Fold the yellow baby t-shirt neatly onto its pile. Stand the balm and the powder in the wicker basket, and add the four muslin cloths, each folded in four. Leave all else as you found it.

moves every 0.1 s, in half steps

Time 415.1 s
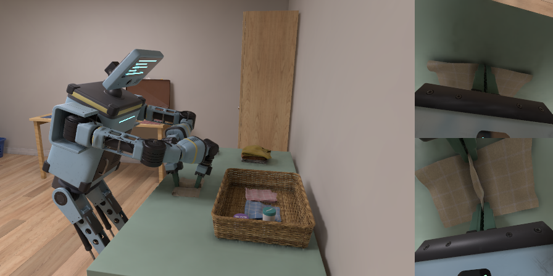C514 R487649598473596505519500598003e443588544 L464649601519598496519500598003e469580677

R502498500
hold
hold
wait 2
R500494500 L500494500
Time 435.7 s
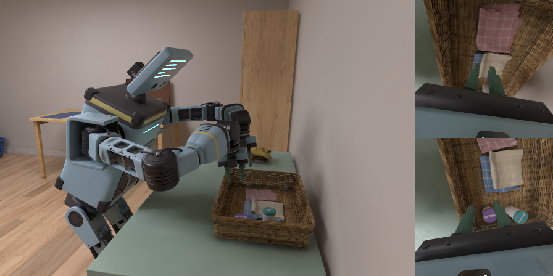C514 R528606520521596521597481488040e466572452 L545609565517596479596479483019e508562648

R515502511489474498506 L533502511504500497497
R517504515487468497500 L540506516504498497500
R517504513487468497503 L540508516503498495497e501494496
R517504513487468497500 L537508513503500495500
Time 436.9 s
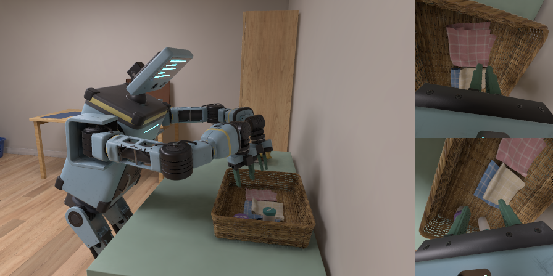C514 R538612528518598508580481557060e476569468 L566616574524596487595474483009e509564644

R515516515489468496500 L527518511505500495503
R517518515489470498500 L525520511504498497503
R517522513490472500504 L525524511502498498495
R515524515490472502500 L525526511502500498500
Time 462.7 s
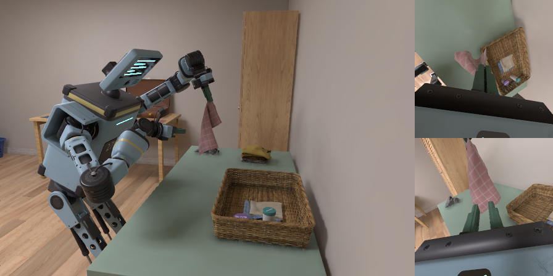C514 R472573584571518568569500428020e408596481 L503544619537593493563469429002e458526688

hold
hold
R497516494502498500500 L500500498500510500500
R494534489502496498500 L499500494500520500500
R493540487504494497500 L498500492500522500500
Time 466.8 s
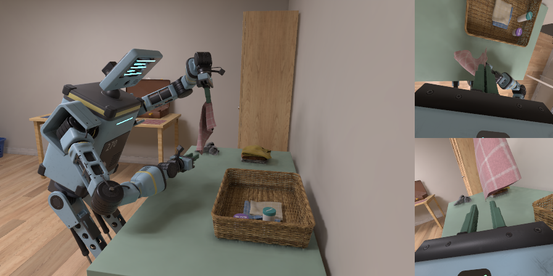C514 R485609605553495585585500447026e410615496 L501544608515593466478469407002e463534684

hold
hold
hold
hold
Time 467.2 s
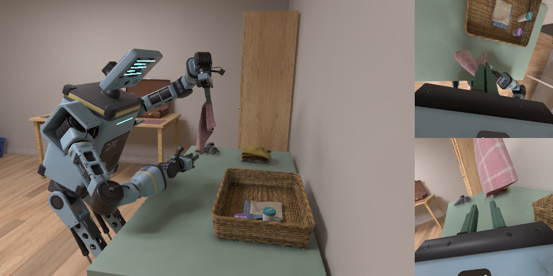C514 R485609605553495585585500447026e410615496 L501544608515593466478469407002e463534684

hold
hold
R494500489 L502500508500488500500
R488500480498500502503 L501500514500474500500
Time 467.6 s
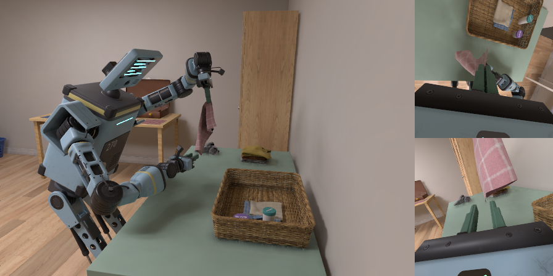C514 R484609603553495584585500447026e409615495 L501544609517593467484469406002e463534685

R485500476496498503500 L499500516500466500500
R484498479 L501500516500466500500
R488498478498500502500 L503500516500468500500
R488500480496500503500 L501502516500468500500e491488514
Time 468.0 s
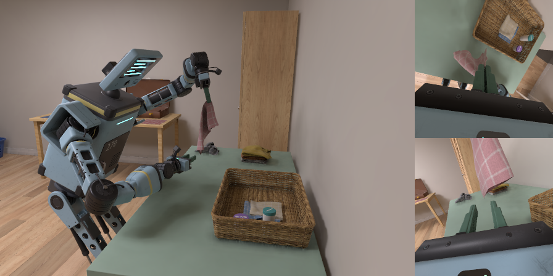C514 R481609599553498585585500447029e407612489 L501544612525593472507469405002e461533688

R488498482 L501500516500466500500
R489498484498498500503 L499500516500466500500
R489498486496498503500 L501502516500466500500
R491498487 L501500516500468500500
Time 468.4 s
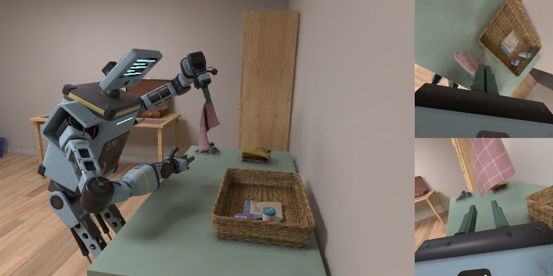C514 R479608595552501585585500448032e405608485 L501545616532593479531469410002e460530690

R492498489498500502500 L501500514500468500500
R492498491496500503503 L501500514500466500500
R495498495 L500500512500466500500
R495498497498498500500 L500500512500468500500e493486497
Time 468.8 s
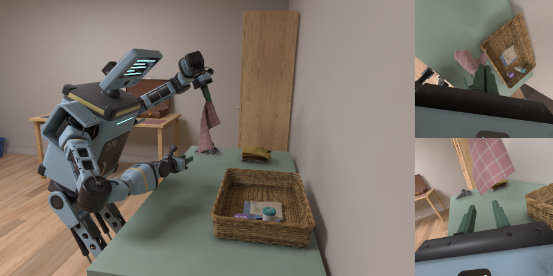C514 R477608594552503585585500448035e404606483 L501544619536593487552469421002e459529690

R496496499498498500500 L500502512502468500500e491484498
R496496501496500503500 L498500513500466500500
R496496503 L498500513500466500500
R498496502498500500503 L500500512500466500500
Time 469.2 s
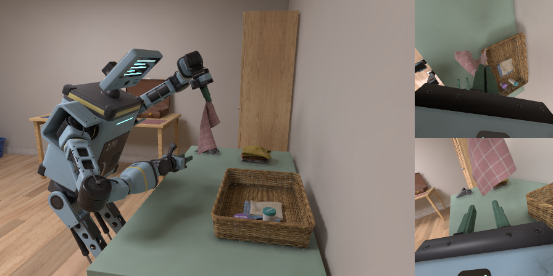C514 R477607594552505586586500448035e404605483 L501545622538592497570469436002e458526689

R498496502498498500500 L500500510500466500500
R498496502 L498500511500468500500
R496496503498500502500 L498500511500468500500
R497494505496500503500 L498500511500466500500
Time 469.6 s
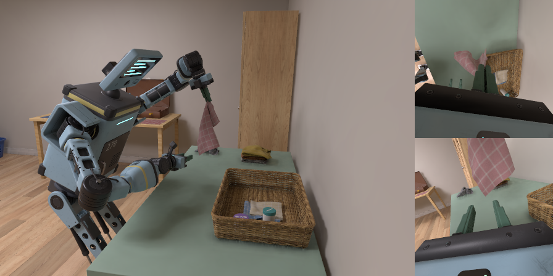C514 R476606594551507586586501449038e405604483 L501545624537593506584469455002e457525687

R499494504 L498500511500466500500
R499494504498498500500e510486498 L500500510500468500500e494486489
R499494504498498500500e510486498 L500500508500468500500e487478488
R499494504496500501503e508492500 L498500509500466500500e486474489
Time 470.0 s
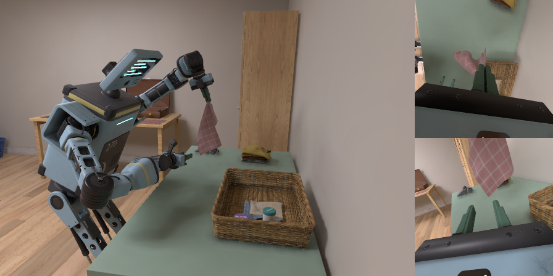C514 R476605595550509586586500450038e406602482 L501545626535592515592469477002e456522685

R499494506496500503500e507496503 L498500511500466500500e491482487
R501494506 L498500511500468500500e497490486
R503494506 L500502508500468500500e499494486
R503494506498500500500 L500502508500468500500e499494486
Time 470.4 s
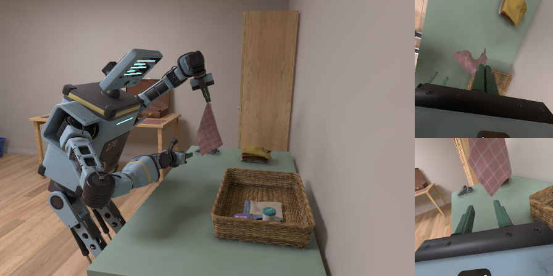C514 R476604597550510586586500450041e408602483 L500545628530593523595469500002e455519682

R504494507496498501500 L498500509500468500500e499494486
R504494509 L498500509500468500500e493488485
R504494511498500502500 L500500508500468500500e489482484
R504494511498500502500 L500500508500468500500e491486485
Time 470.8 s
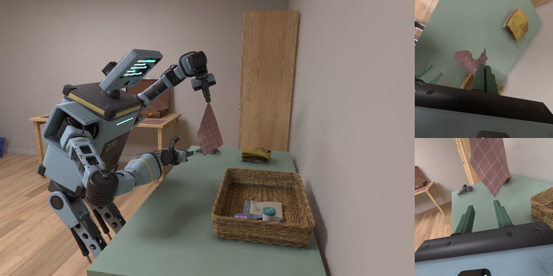C514 R477602599549513586587500450041e410601484 L500545629524593529592469523002e454516679

R506492511 L497500507500468500500
R509494513496500501500 L498502509500468500500
R509494515496500503500 L499502506500468500500e497494486
R509494515 L499500506500468500500e493488485
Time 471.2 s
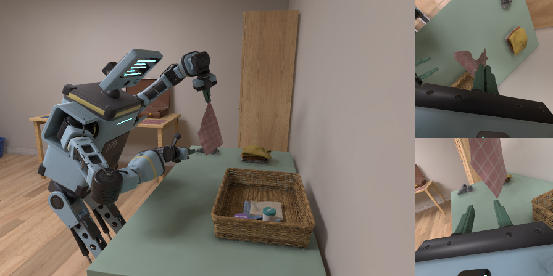C514 R479601602549515586587500451041e413600487 L500545631516593534584469544002e453515676

R509494515498498500500 L497500507500468500500e491486485
R511492514 L497502507500468500500e491488485
R513492516496500501500 L497500507500468500500e491488483
R511494516496500503500 L499500506500470500500e491490485
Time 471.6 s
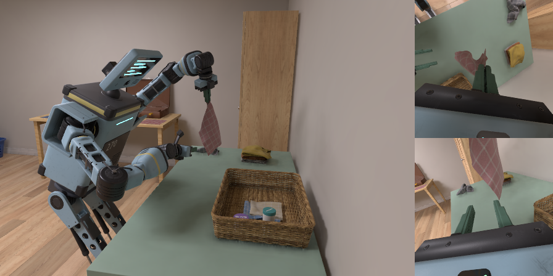C514 R481599605548517586587500451041e417599489 L499545632507593537571469563002e451512673

L499500504500482500500
hold
R500500500
hold
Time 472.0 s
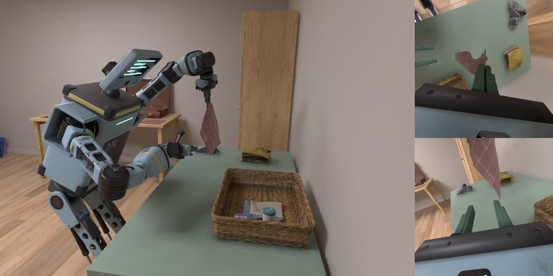C514 R481599606548517586587500451041e418598490 L499545633505593537568469566002e451512671

hold
hold
hold
hold
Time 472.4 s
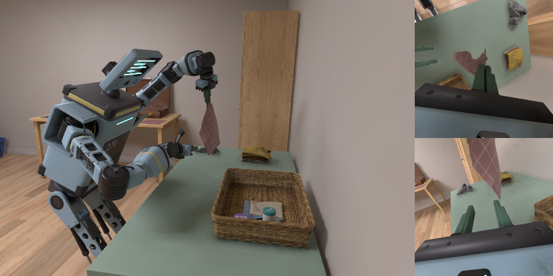C514 R481599606548517586587500451041e419598490 L499545633505593537568469566002e451512671

hold
hold
hold
hold
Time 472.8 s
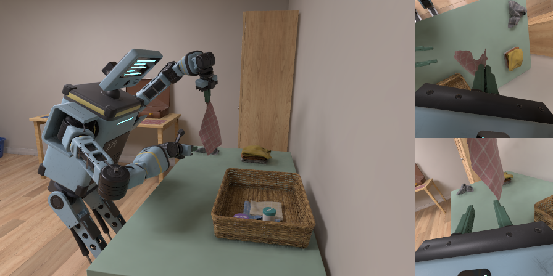C514 R481599606548517586587500451041e419598490 L499545633505593537568469566002e451512671

hold
hold
hold
hold
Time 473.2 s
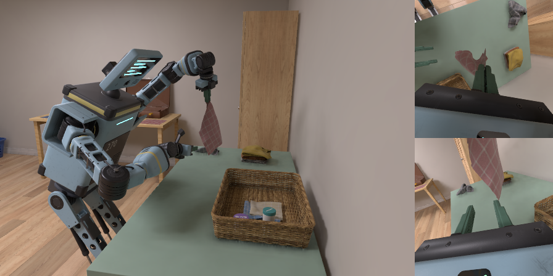C514 R481599606548517586587500451041e419598490 L499545633505593537568469566002e451512671

hold
hold
hold
hold
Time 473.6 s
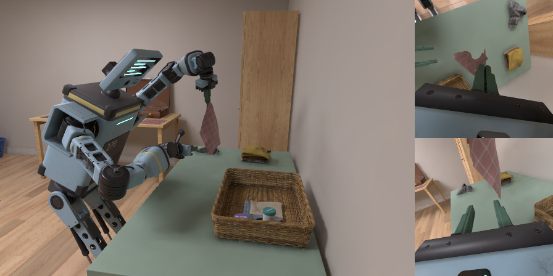C514 R481599606548517586587500451041e419598490 L499545633505593537568469566002e451512671

hold
hold
hold
R499500496500498500500 L500500500500514500500
R498500490500496500500 L500500500500528500500
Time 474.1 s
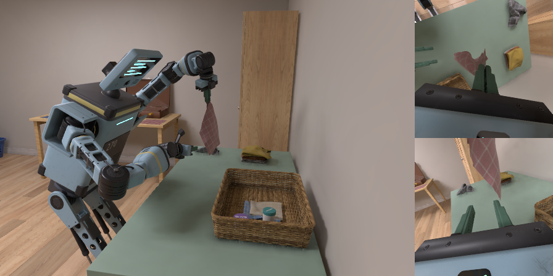C514 R481599605547517586588500452041e419597490 L499545633507593537571469564002e451512672

R498500488498496500500 L498500500500536500500
R496498489498496500500 L498500500500536500500e492494524
R496498489500494500500 L500500500500536500500
R498498490500494500500 L500500500500536500500
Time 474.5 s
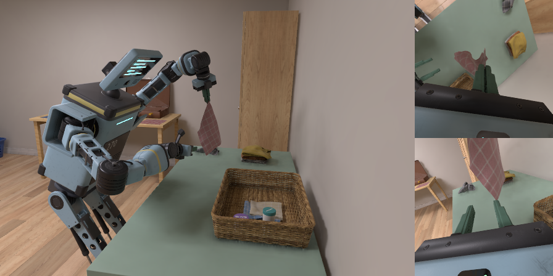C514 R481599603544518588589500455041e419591487 L499545633517593534585469543002e450511677

R498500490498496502500 L500502500500536500500
R496498491498496502500 L500500500500536500500
R496498493500494500500 L498500498500536500500
R498498492500494500500 L500500498500536500500e494500524
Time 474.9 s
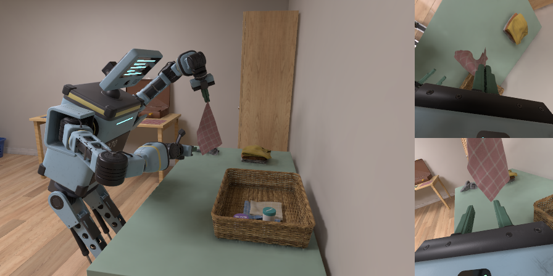C514 R480598601541519589591500458041e420581485 L499545633525592529593469518002e449512683

R498498492498496500500 L500500500500536500500
R498498490498496500500 L500500500500536500500
R498498492498496500500 L500500498500536500500
R500496492498496500500 L502500498500536500500
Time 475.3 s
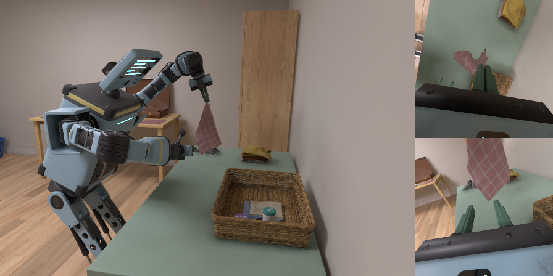C514 R480598599538520590592500461041e422564485 L499545632532592521595469493002e449513688

R497500494498496502500 L502502500500534500500
R499498494498496500500 L502500498500536500500e496506523
R497498496500494500500 L500500498500536500500
R497498496500494500500 L500500498500536500500
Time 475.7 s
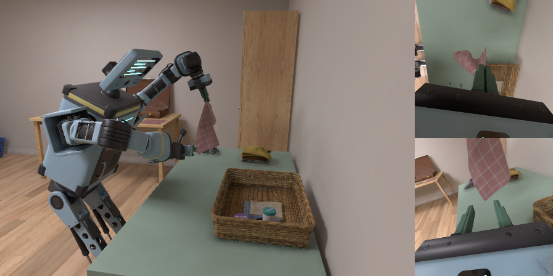C514 R479598598535520592593500465041e423554487 L499546632537592512589469468002e448514693

R497498496498496500500 L502502500500536500500
R499498496498496502500 L502502500500536500500
R497496496498494500500 L500500500500536500500
R497496496 L500498500500536500500e498510521
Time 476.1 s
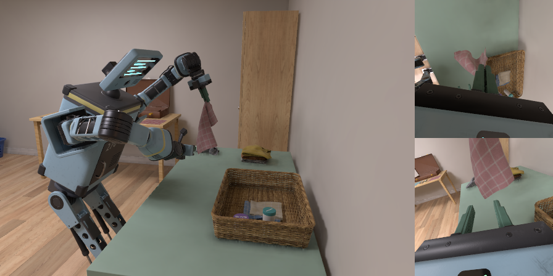C514 R479597597531521593595500468041e424548489 L499546632539592502578469445002e449518698

R497496496498496500500 L500500500500536502500
L500500498500536500500
R500496498500494500500 L500502500500536500500
R500498498500494500500 L500500500500534500500
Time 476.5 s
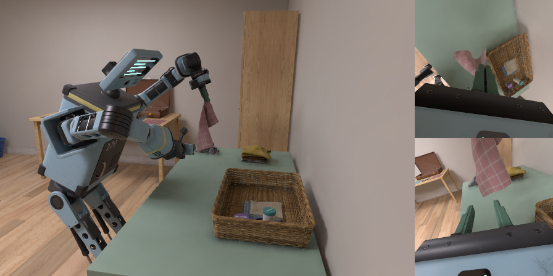C514 R478596597528522593596500471041e424545491 L499546632537592492560469426002e449521702

R498496498498496500500 L500500500498536500500
R498496498498496500500 L500500500500536500500e499512516
R498498498498494500500 L500500500500536500500
R500498498 L500500498500536500500
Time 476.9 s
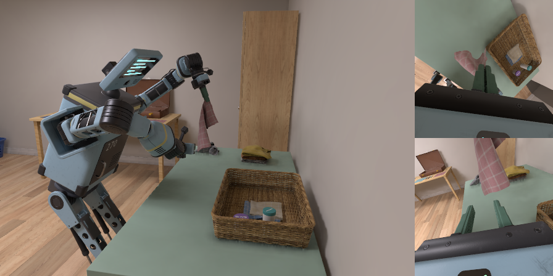C514 R478596596525523594597500475041e424541493 L499546632534592482538469413002e449524705

R500498498500496500500 L500502500500534500500
R498498498500496500500e501496504 L498500500500534500500
R498498500498496500500e500498502 L496502499500536500500
R498498502498496500500e500502498 L498500498500536500500
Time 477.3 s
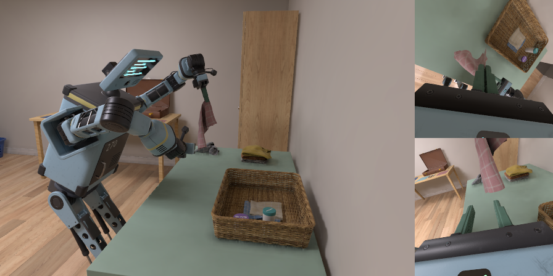C514 R477595596522524595597500477041e424540494 L499546632528592474515469406002e450528707

R500496502500496500500 L500498498500536500500
R500502502500496500500 L500502500500536500500
R501500504500496500500 L500502500500536500500e504508501
R499498506500494500500 L500500500500536500500
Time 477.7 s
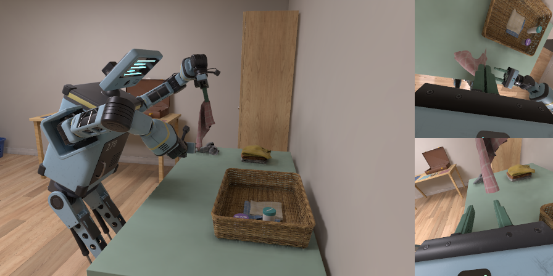C514 R478595597519524595598500480041e425539495 L499546632520592467489469406002e452530708

R499498506 L498500498500536500500
R499500506498496500500 L500500498500534500500
R500500508498496500500 L500500498500536500500
R502500508500496500500 L500500500500536500500
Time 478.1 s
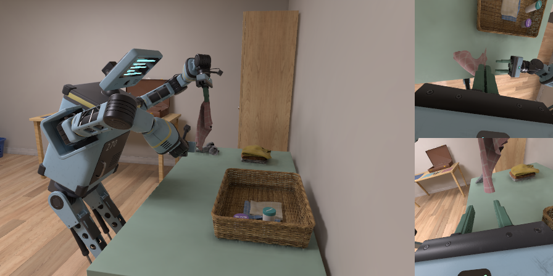C514 R477595598516525596599500484041e426538497 L498546631511592463464469412002e454532706

R502500508500496500500 L502502500500536500500e508504488
R500500508500496500500 L502500498500536500500
R500500510500496500500 L500500498500536500500
R502500510500496500500 L500500500500536500500
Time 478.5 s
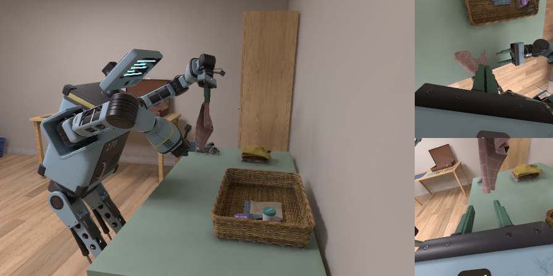C514 R477595600513525596599500487041e428537499 L499546631500592461442469425002e456534703

R502500512498496500500 L502502502502534500500
R500500510498496500500 L502502500500532500500
R499500506 L500500500500520500500
R500500502 L500500500500508500500
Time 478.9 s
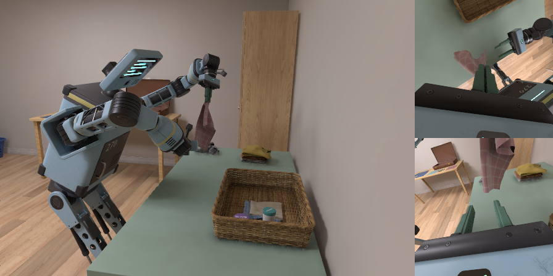C514 R478595602510526596599500489041e429537502 L499547631492592463427469439002e458535700

hold
hold
hold
hold
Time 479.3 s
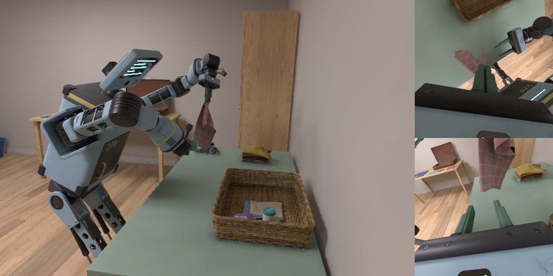C514 R478595602510526596599500489041e429537502 L499546631492592462426469440002e458535700

hold
hold
hold
hold
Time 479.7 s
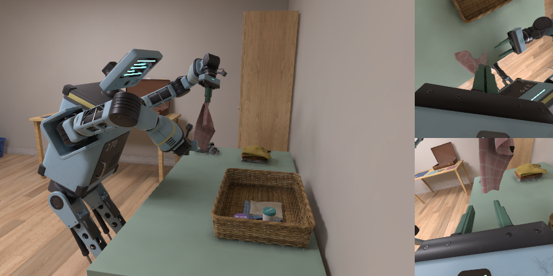C514 R478595602510526596599500489041e429537502 L499546631492592462426469440002e458535700

hold
hold
hold
hold
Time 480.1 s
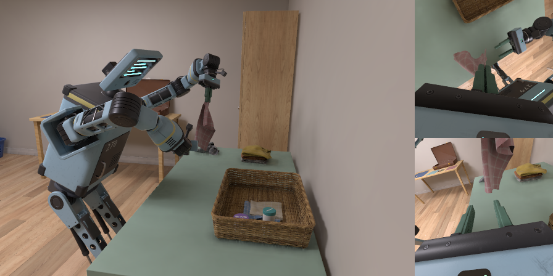C514 R478595602510526596599500489041e429537502 L499546631492592462427469440002e458535700

hold
hold
hold
hold
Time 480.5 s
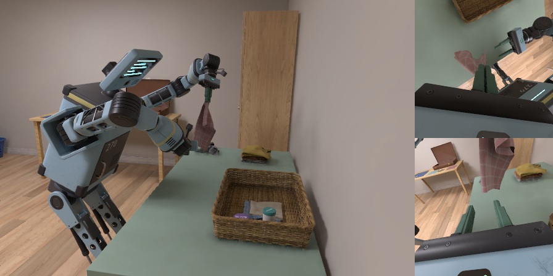C514 R478595602510526596599500489041e429537502 L499546631492592462427469440002e458535700

hold
hold
hold
R500500522500508500500
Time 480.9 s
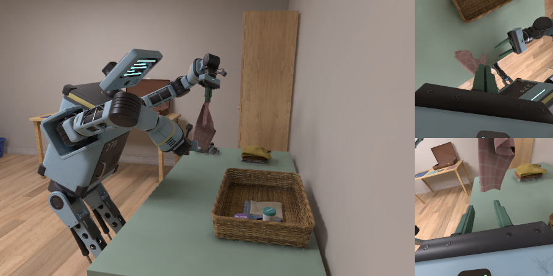C514 R478595603511526596599500489041e429537502 L499546631492592462427469440002e458535700

R503502544498516500500
R503504555498520500500
R502504551498520500500
R502504542498518500500
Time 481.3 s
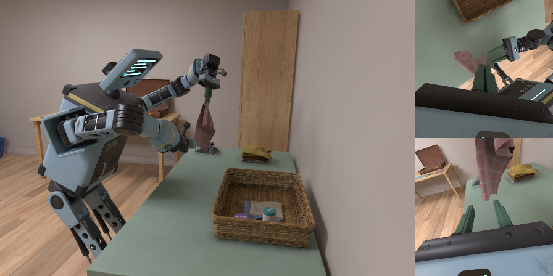C514 R478595614524527593597500475041e432545501 L499546631492592462427469440002e458535700

R501504538496516501500
R503506534496516501500e505644485
R506506531498518500500e503646504
R514504528500516500500e503608518
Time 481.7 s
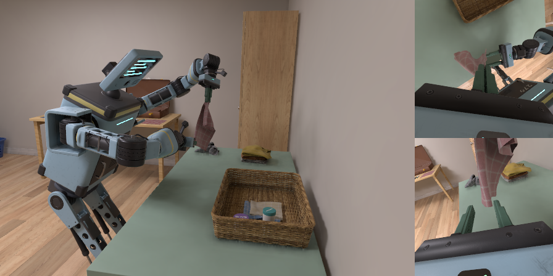C514 R479596621535529589593500463041e433572499 L499546631492592463427469440002e458535700

R512502528500510500500e507556525 L498500500
R507504527e511524526
R507504527e511514524
R509508525
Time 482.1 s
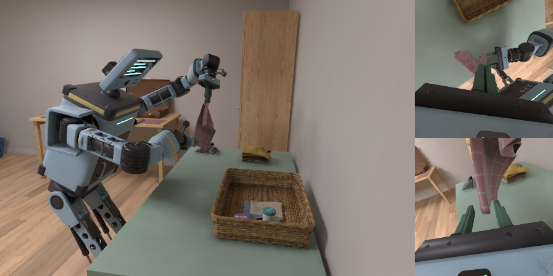C514 R481597627538529588592500460041e435580504 L499547631492592463427469440002e458535700

R511506522
R510510518
R511508516
R510506510
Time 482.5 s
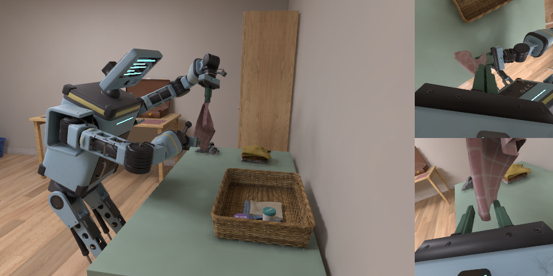C514 R484599631538529588592500460041e437582508 L499547631492592463427469440002e458535700

hold
hold
hold
R500500500500500500493
hold
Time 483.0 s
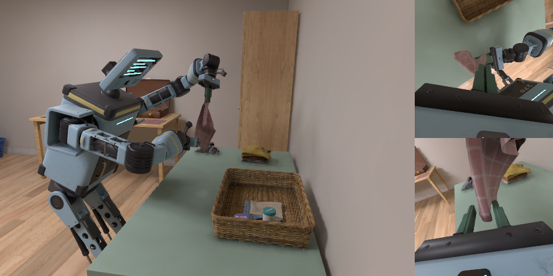C514 R484599631538529588592500460034e437582509 L499547631492592462427469440002e458535700

R500500498
R500500498500500500491
hold
R498500500500500500492
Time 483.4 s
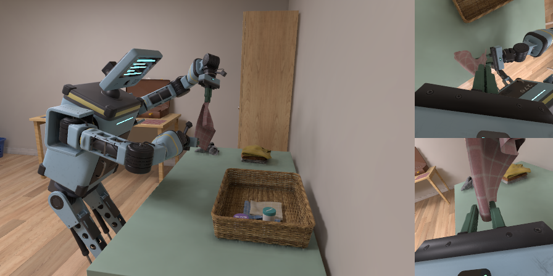C514 R484599630538529588592500460018e437582509 L499547631492592462427469440002e458535700

R498500498
hold
hold
R500500500500500500492
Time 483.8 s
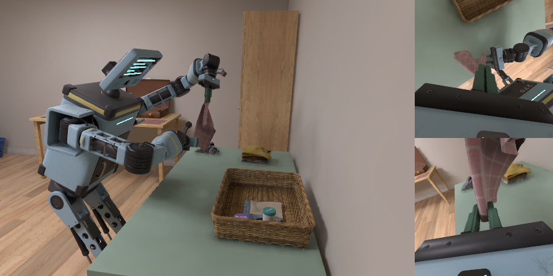C514 R484599630538529588592500460012e437582509 L499547631492592462427469440002e458535700

hold
R500500500500500500494
R500498498500500500494
R500498498500500500495
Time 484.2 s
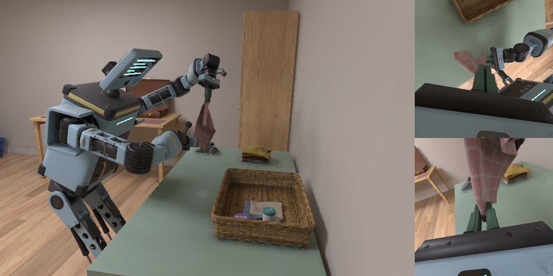C514 R484599630538529588592501460011e437582508 L499547631492592462427469440002e458535700

R500500500500500500495
R500500500500500500495
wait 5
R498500482494498501500 L501508496502488502500
R497500464489496504500 L500518492505474505500
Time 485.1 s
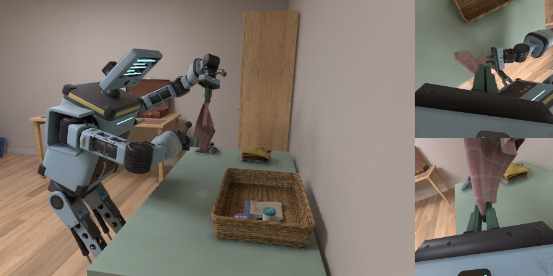C514 R483599629537531588592500461011e437580507 L499547631493593463429469437002e458535700

R497500454487494505500e497404472 L500522488505468505500e495496507
R498502458487494505500e494394481 L500524488503468506500e493496507
R499502462489494504500e492398491 L498520492503472506500
R497502466489496504500e489408496 L499520494503474506500
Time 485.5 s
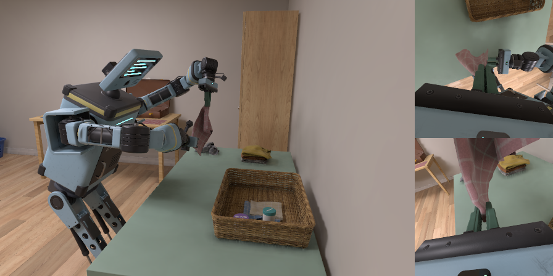C514 R483599620532540586594500465011e436560503 L499552629497594465446469422002e457534701

R501500463489498504500e486434493 L500520492503474504500
R501502461487496505500e486486480 L500524492505472505500
R500502459487494505500e484520469 L500524492505468505500
R496504460487494507500 L500526490505468505500
